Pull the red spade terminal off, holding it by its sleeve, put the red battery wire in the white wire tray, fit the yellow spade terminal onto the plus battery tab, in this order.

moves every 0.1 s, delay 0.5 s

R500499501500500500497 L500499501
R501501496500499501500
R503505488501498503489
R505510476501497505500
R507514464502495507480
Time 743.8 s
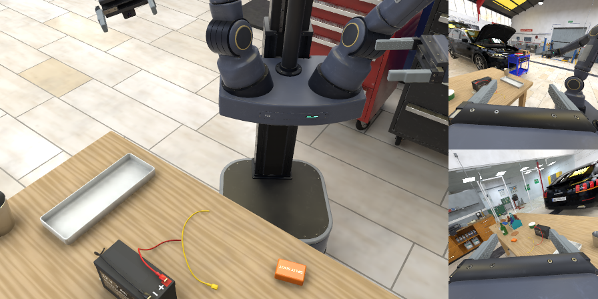C543 R446604477530507405407523473110e494563554 L580605434401507507507501600110e641572502

R508517454503494509500
R509520448503493511471
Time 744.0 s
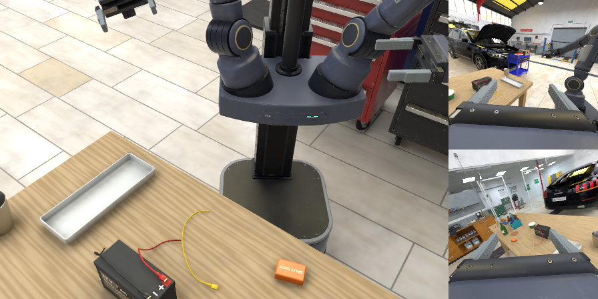C543 R446605476530507405407523472110e494563553 L580605434401507507507500600110e641572502

R510521446503493512500
R510522445503492512481
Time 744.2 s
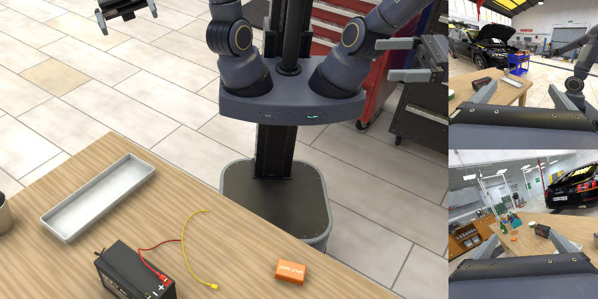C543 R447607471532509406407520470110e492563552 L580605434401507507507501600110e641572502

R510521445503493511500
R510522445504493511491
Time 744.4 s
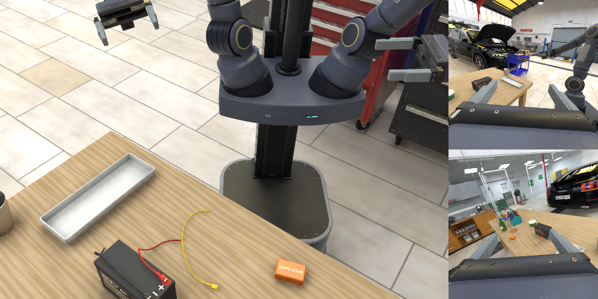C543 R449611458536515408407513465097e487563548 L580605434401507507507500600110e641572502

R510521445504493512500
R509521445503493512490
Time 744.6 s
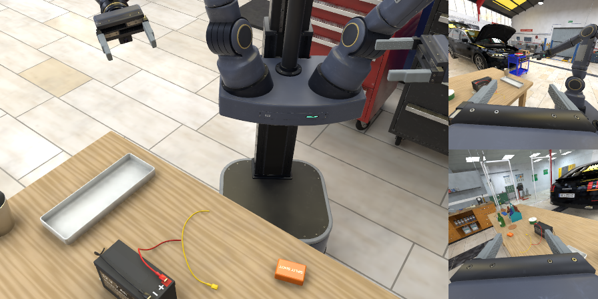C543 R451615449539519410408507461081e482563542 L580605434401507507507500600110e641572502

R509521445503493512500
R509522444503492512491
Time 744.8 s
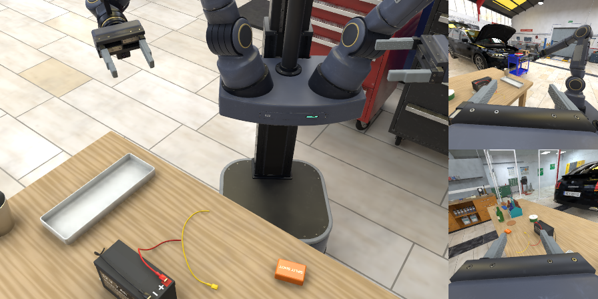C543 R453620438543524413410501456071e476565535 L580605433401507507507500600110e641572502

R509522444503493512500
R509522444503493512490
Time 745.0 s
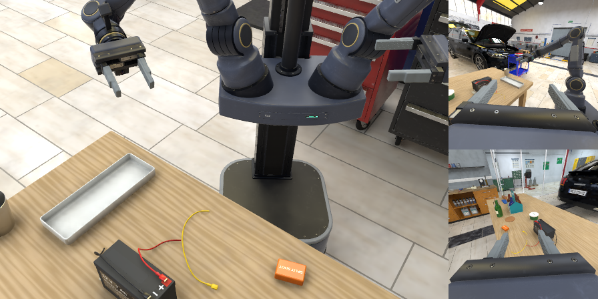C543 R455625426546531416413495451062e472566526 L580605433401507507507500600110e641572502

R509521446503493511500
R508522446503493512489
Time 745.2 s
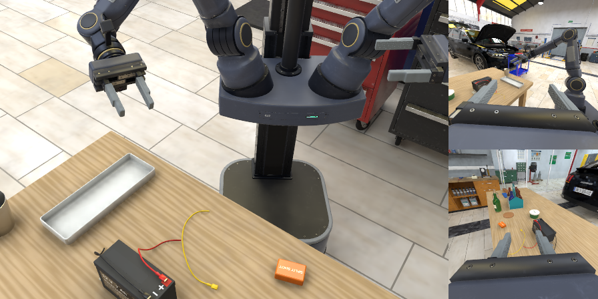C543 R457629414547536420417489446052e469569517 L580605434401507507507500600110e641572502

R508523446504492513500
R509524447504492514496
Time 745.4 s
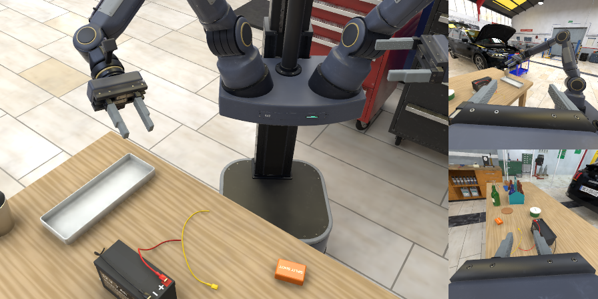C543 R460635398549544425423482439036e467574506 L580605433401507507507500600110e641572502

R509525453503493512500
R508524460502495508500
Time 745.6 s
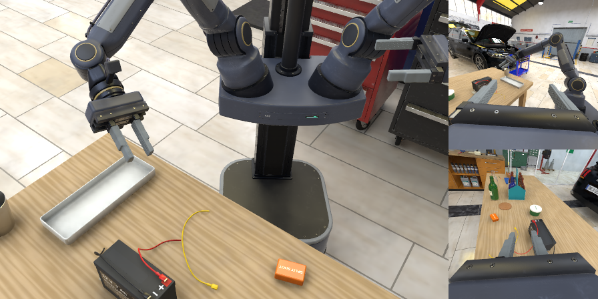C543 R462640387549550429428477435026e467579496 L580605434401507507507500600110e641572502

R507523466501498505500
R508522473
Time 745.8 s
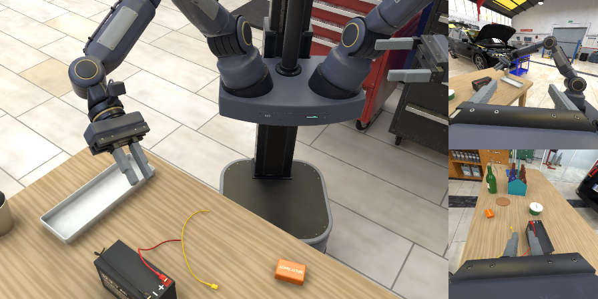C543 R464645375549557434435473429018e468586484 L580605434401507507507500600110e641572502

R507518482
R505513491
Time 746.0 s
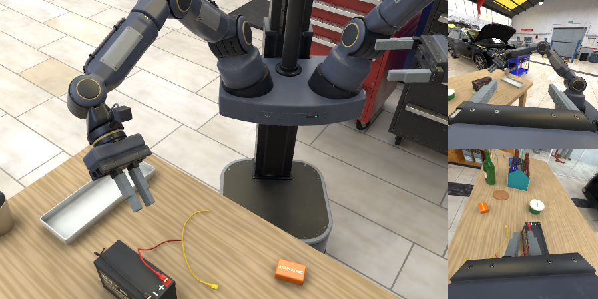C543 R465649368548561437440470426018e470595474 L580605433401507507507500600110e641572503

R503507496
R501502499
